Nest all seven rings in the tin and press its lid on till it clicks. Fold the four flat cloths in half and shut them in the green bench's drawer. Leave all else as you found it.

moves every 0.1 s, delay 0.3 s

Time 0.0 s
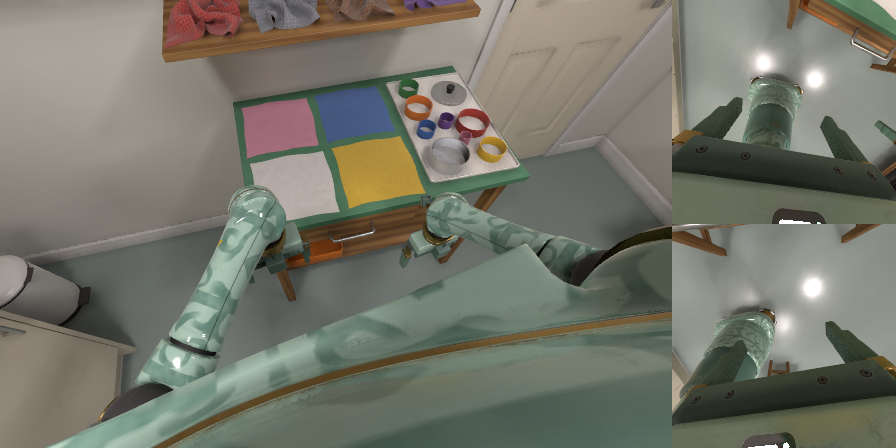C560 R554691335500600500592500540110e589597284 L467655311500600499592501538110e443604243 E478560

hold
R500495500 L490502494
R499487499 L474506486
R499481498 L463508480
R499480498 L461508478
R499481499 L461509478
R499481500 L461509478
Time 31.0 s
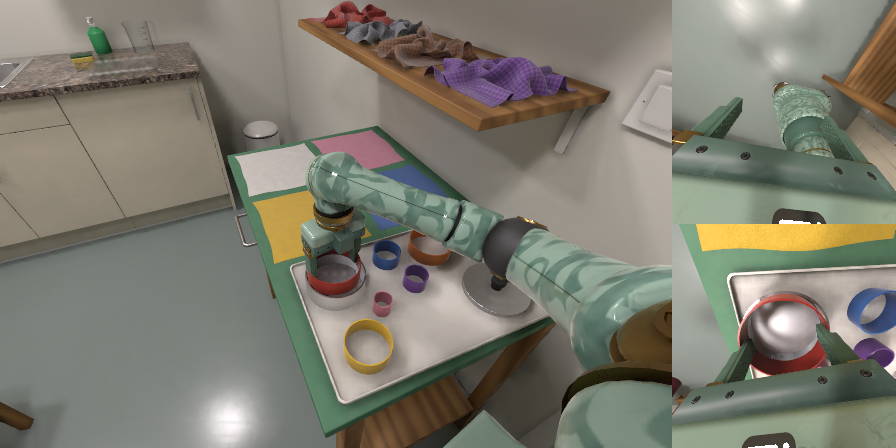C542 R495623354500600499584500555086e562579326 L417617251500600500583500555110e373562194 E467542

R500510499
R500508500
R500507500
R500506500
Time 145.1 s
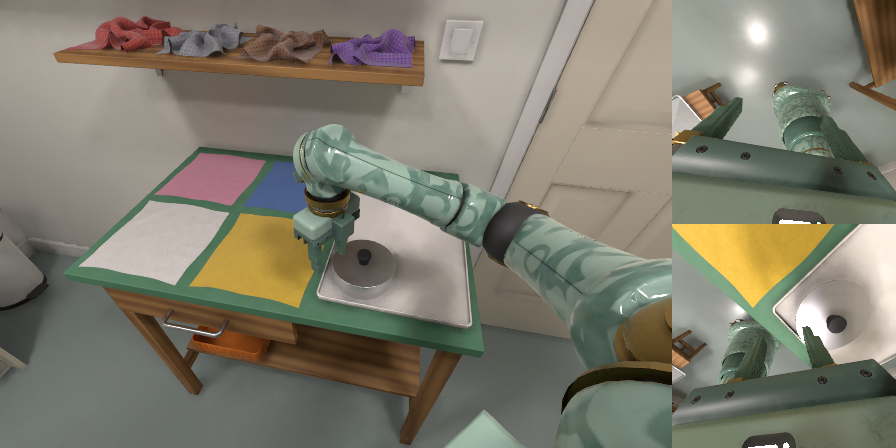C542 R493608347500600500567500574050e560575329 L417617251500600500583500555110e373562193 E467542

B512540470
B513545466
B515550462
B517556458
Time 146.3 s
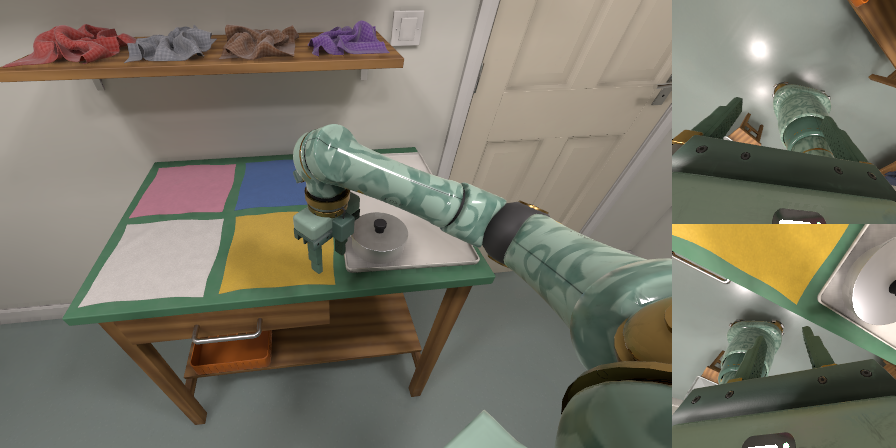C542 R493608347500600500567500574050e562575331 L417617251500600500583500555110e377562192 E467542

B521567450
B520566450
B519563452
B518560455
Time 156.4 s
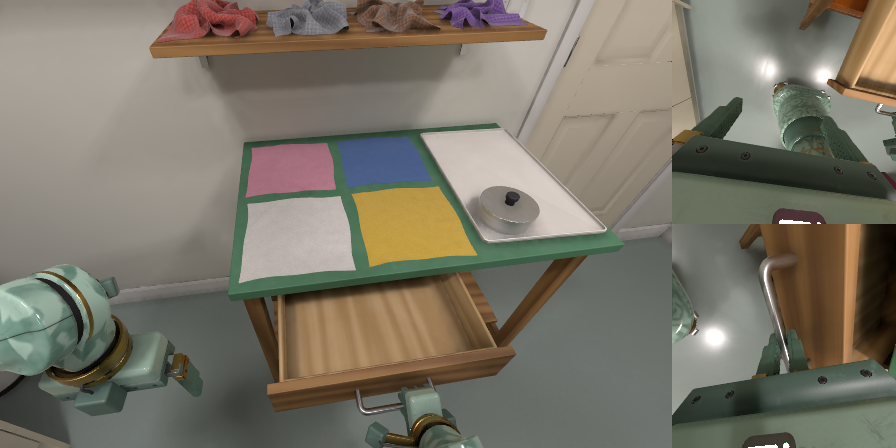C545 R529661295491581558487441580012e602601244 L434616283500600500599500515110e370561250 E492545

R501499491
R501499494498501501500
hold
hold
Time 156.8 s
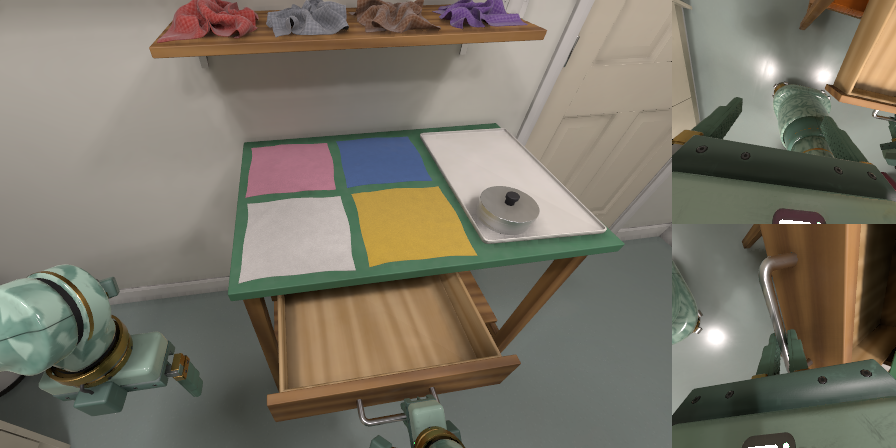C545 R529661292491581558487441580012e603601241 L434616283500600500599500515110e370561250 E492545

R500499494499501501510 L502500503500507500496
R500499494499501501522 L503500506500514500492
L503500508501517501500
R501498499 L503501510501518501495
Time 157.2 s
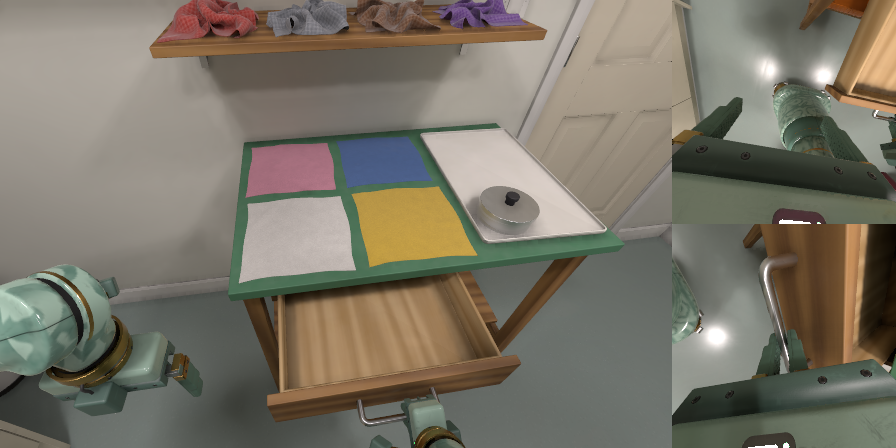C545 R529661291492581558487442580012e603601241 L434616283500600500599500515110e370561250 E492545

R501488494 L504501513500518500500
R501477490499500500500 L506501515500518500500
R500473495496500499500 L506501514500514500500
R498473504493500499500e497502507 L505501513500511500496
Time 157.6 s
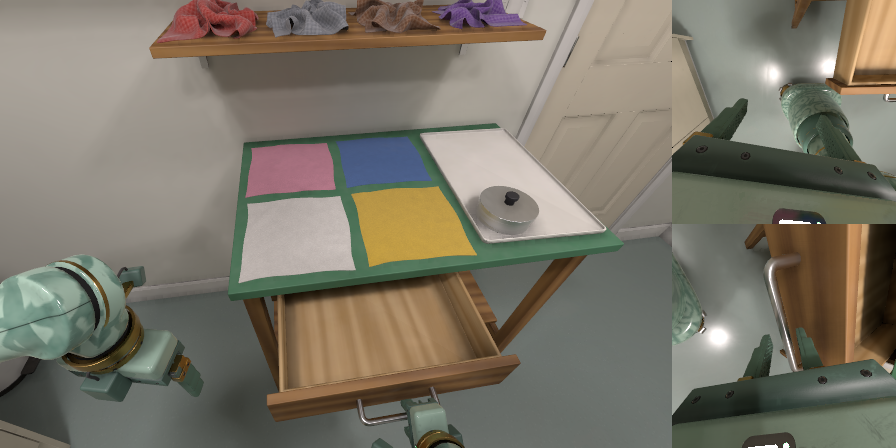C545 R530660290491582557488442581034e604601240 L435617288500600500599500488097e372562253 E492545

R496472509491500499500 L504501512500510500500
R495472511490500498513 L505501513501510500495
R491470519489500497500 L507501519501513500500
R487467527487500497513 L509502525500516500495
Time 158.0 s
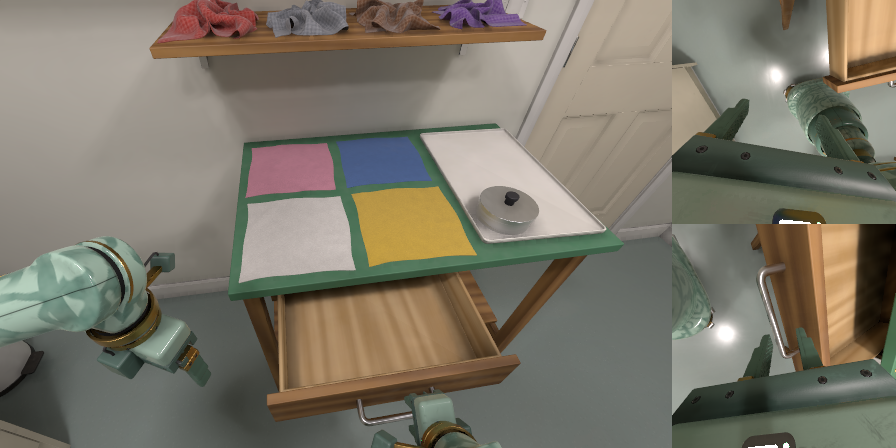C545 R529648289492586551487449585034e604600240 L438617294500600500595500468093e375564258 E492545

R485468528486500498500 L509503526500516500500
R486470525487500498500e448515531 L509503524501515500500
R485476528489500498500e467498552 L509502523501515500496
R482482538489500498500e486478575 L510502526501517500500
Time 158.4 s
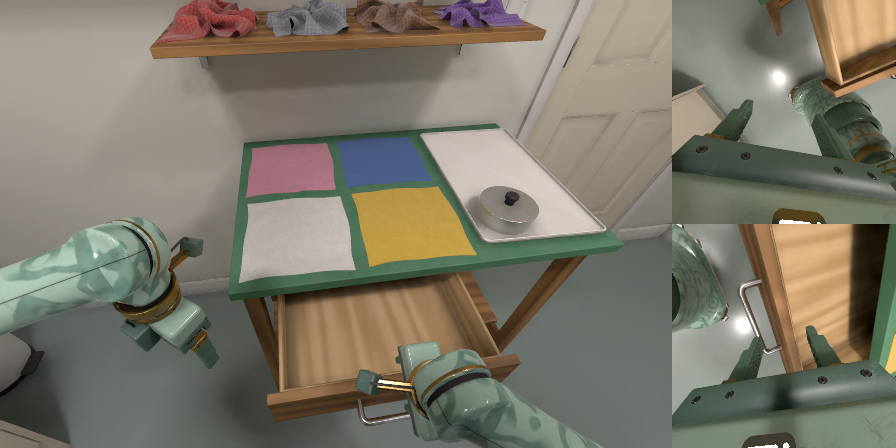C545 R525635298495594534486465593060e592607246 L441618303500600499586499449083e379566263 E492545

R480487544487500498500e495463580 L510503529500518500495
R480488546486500498500e492457573 L511503530500519500500
R481491542489500499500e486463553 L511502529501518500497
R482495538494500500500e483473535 L511502529501517500500
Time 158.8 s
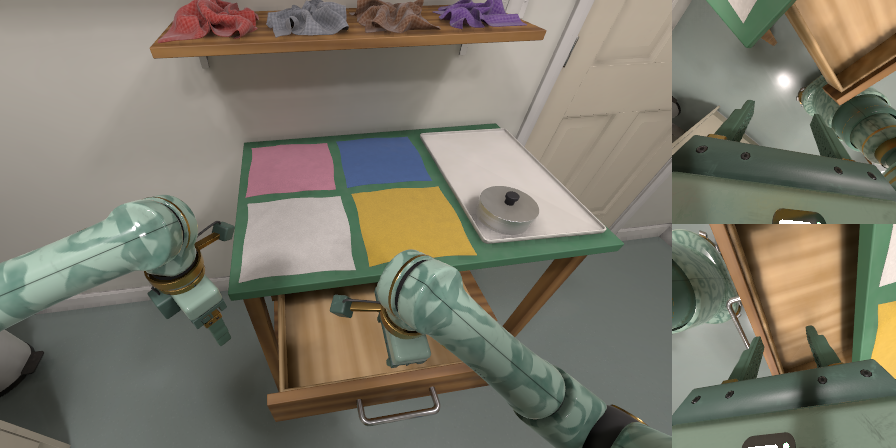C545 R517625312498598518485482597060e576607268 L445620314500600500571500429074e386568270 E492545

R484500536497500501500e482480523 L511502529501515500496
R485503535e481483519 L511503529501515500500
R485503535499500500500 L510503529501515500497
R485502535499500500500 L510502529501515500500
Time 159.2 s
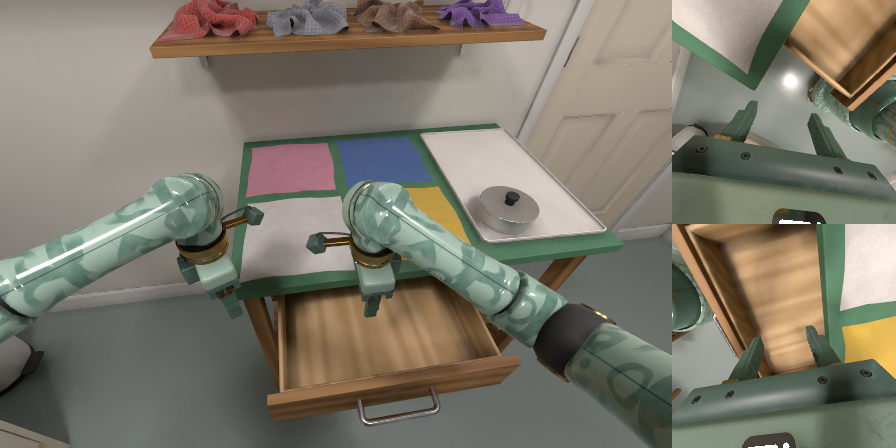C545 R509622330500600504485496599060e571591292 L449621327500600499550499413067e396570277 E492545

R485502534 L510502529501515500496
R485503534500500501500 L511502529501514500500
R488503528499500500500 L509502523501512500500
R494502515500500500500 L505501512
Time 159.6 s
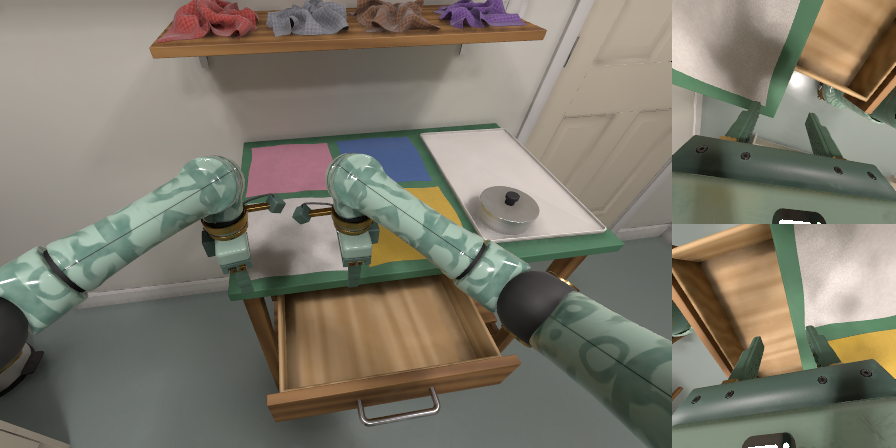C545 R503623345500600501485499599060e560584299 L454623339501600499529499404060e407571283 E492545

hold
hold
L500499499501500501500
hold
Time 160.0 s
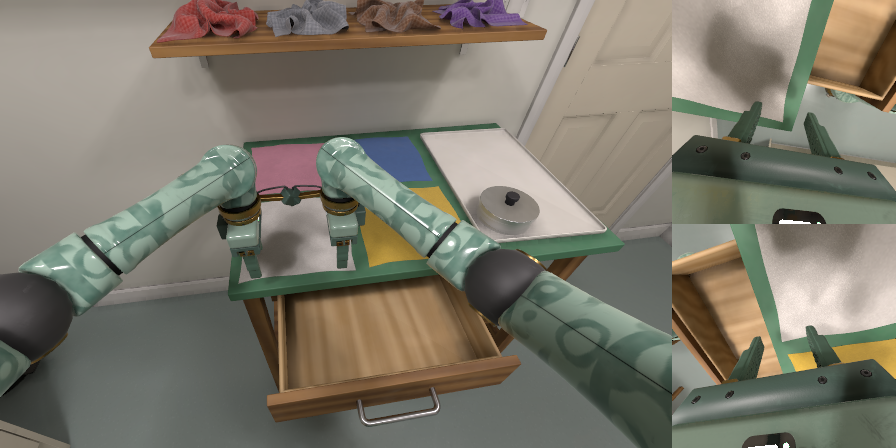C545 R498623354500600499485501599060e549578303 L456624347501600499515499401060e417570287 E492545

hold
hold
L500499500
L500499500
hold
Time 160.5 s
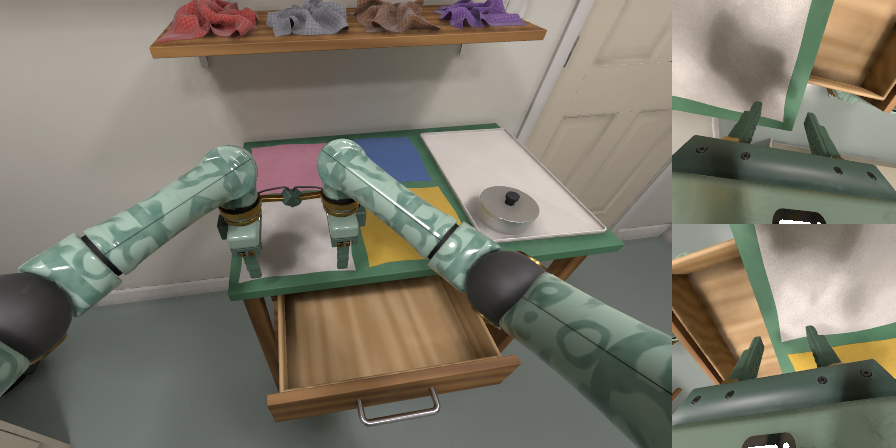C545 R498623354500600500485500599060e549579303 L456624347500600500515500401060e417570287 E492545

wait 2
B503500500
B507500500
B510500500
B513500500
B516500500
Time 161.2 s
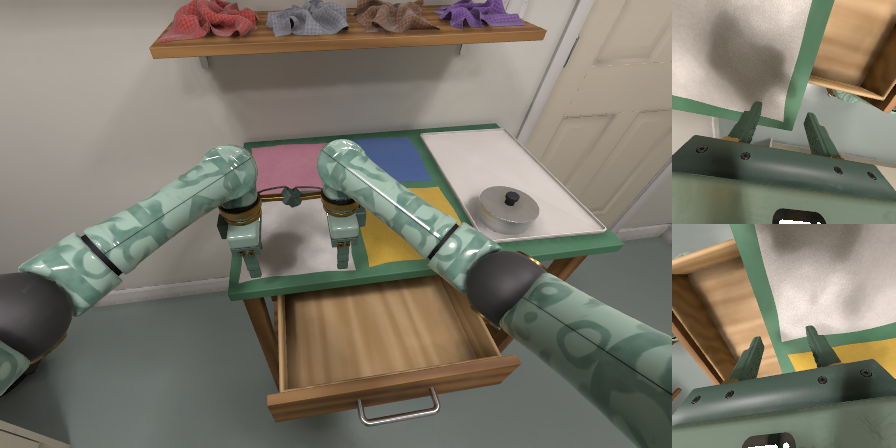C545 R498624354500600500485500599060e549579303 L456623347500600500515500401060e417570288 E492545

B518500500
L500499500 B520500500
B522500500
B523501500
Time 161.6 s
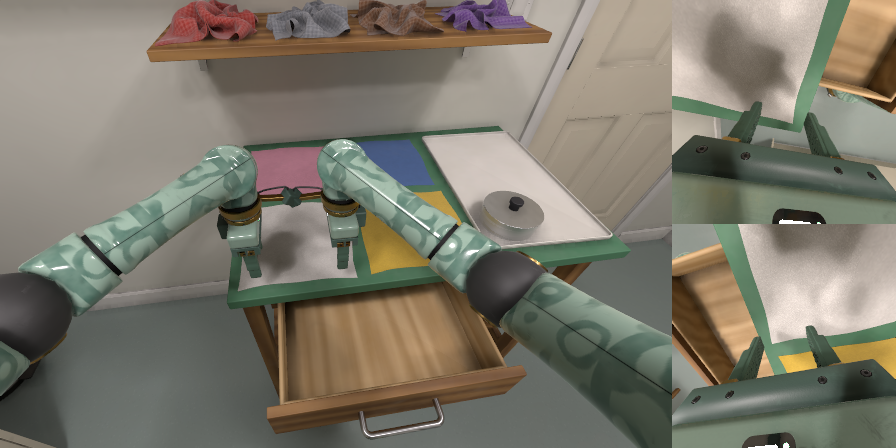C545 R498623354500600500485500599060e549579303 L456623347500600500515500401060e417570287 E492545

B522501500
B522500500
B520500500
B518500500
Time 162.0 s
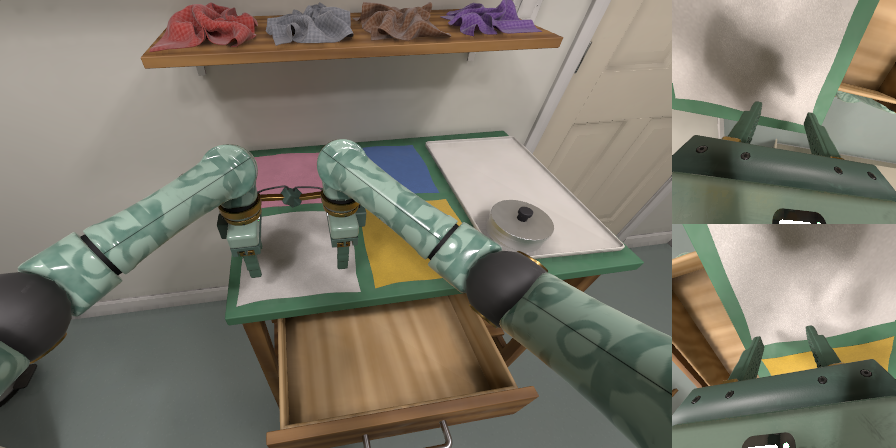C545 R498624354500600500485500599060e549579302 L456623347500600500515500401060e416570287 E492545

B517500500
B514500500
B510500500
B507500500
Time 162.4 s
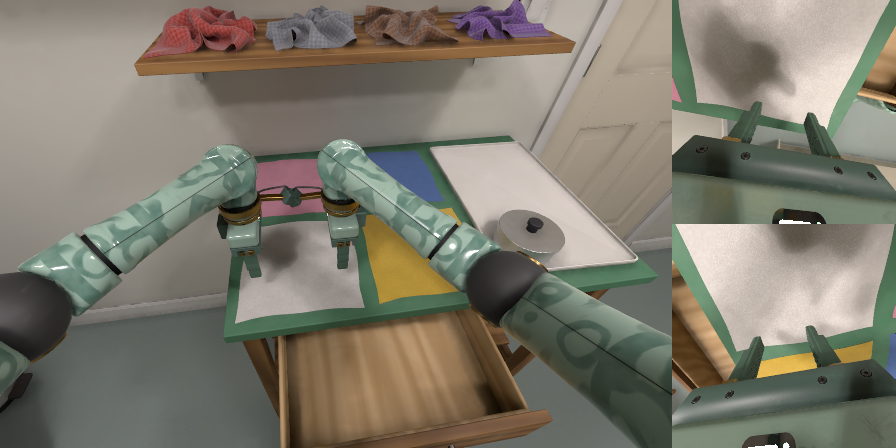C545 R498624354500600500485500599060e549579302 L456623347500600500515500401060e416570287 E492545

hold
hold
hold
hold
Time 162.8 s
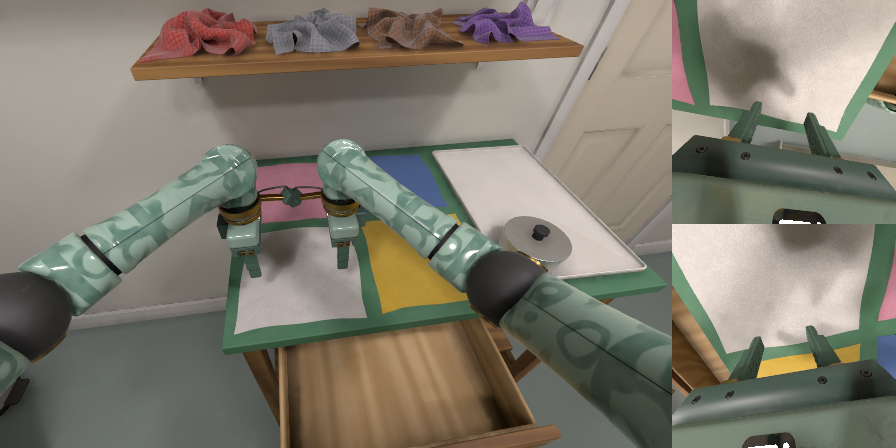C545 R498624354500600500485500599060e549579302 L456623347500600500515500401060e417570287 E492545

hold
R500508500 L499510500
R501516499 L499520501
R501520499500499500500 L500524501
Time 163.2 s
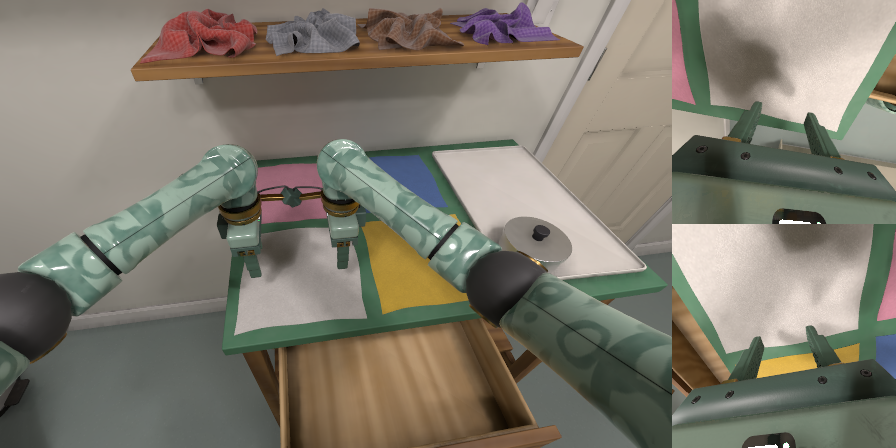C545 R498624354500600500485500599060e549579303 L456623347500600500515500401060e417570287 E492545

R501519500 L500521501
R500514499 L499516501
R500508499 L499509500
R500504500 L500505499
